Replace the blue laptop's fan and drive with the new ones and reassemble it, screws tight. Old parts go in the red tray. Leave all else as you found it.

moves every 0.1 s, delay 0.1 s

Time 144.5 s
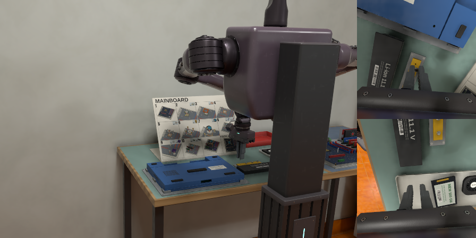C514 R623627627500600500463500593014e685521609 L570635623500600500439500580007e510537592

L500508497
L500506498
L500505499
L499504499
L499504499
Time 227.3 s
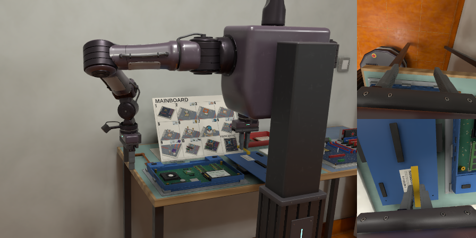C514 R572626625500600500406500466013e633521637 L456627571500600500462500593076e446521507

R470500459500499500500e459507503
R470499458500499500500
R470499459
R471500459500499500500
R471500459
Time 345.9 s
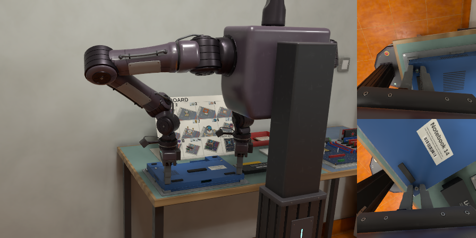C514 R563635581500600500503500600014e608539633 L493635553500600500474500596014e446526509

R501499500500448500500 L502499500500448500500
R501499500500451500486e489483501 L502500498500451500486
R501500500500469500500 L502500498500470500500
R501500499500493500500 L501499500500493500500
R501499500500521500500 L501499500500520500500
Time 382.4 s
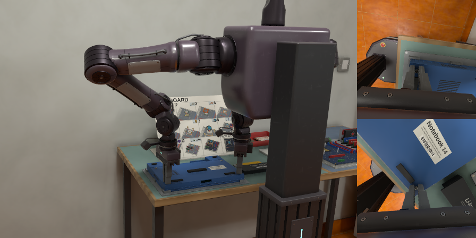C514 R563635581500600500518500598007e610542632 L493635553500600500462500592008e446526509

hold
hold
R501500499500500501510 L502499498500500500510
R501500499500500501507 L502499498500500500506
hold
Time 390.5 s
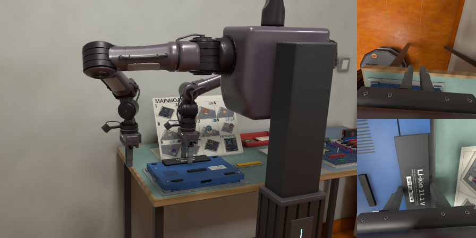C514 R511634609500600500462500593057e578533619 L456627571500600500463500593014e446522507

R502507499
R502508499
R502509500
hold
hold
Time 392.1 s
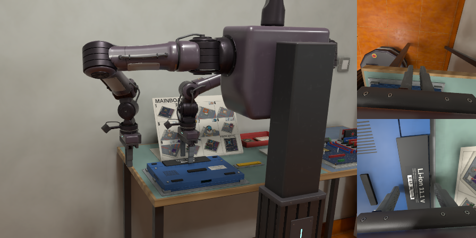C514 R512631609500600500463500593074e578531620 L456627571500600500463500593016e446522507

R504455499e501465506 L502499499500500500540
R509456497e504455505 L502499499500500500529e499499501
R523465493e514460508 Le499497503
R537476490e524470512
R545489489e531484515
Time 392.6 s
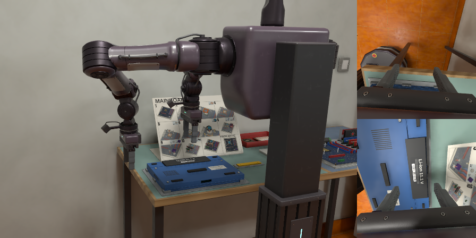C514 R516609608500600501463499593074e583512625 L456627571501600500463500593074e446521508

R547497489e533494515
R548500488
R547500488 L500499499
R544500488
R540500490
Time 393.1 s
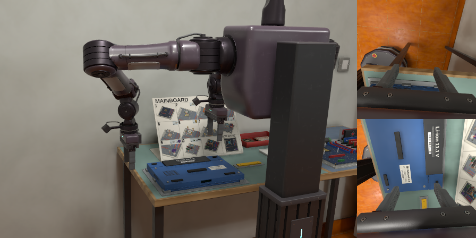C514 R542606603499600500463500593074e602508633 L456627572501600500463501593074e446521508

R530500493
R519500495
R510499497
hold
hold
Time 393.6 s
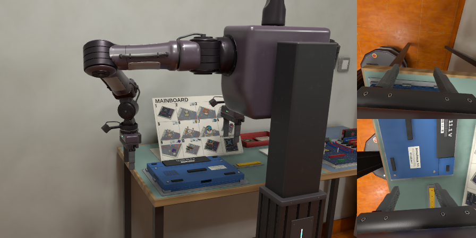C514 R556606600500600500463500593074e612508636 L456627571500600500463501593074e446521508

hold
R501500499
hold
hold
L502499500
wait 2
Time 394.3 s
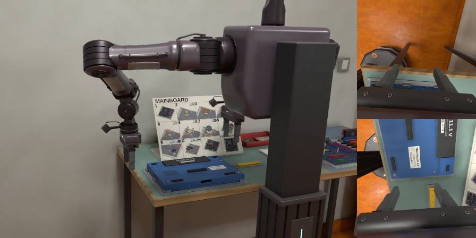C514 R556606600500600500463500593074e612508636 L456627572500600500463501593074e446521508

L501499499
hold
hold
hold
hold
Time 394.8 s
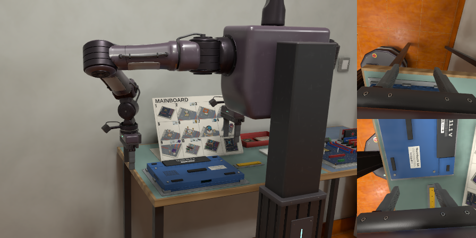C514 R556606600500600500463500593074e612508636 L456627572500600500463501593074e446521508

hold
hold
hold
hold
hold
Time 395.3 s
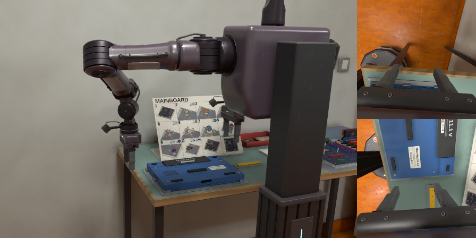C514 R556606600500600500463500593074e612508636 L456627572500600500463501593074e446521508

done
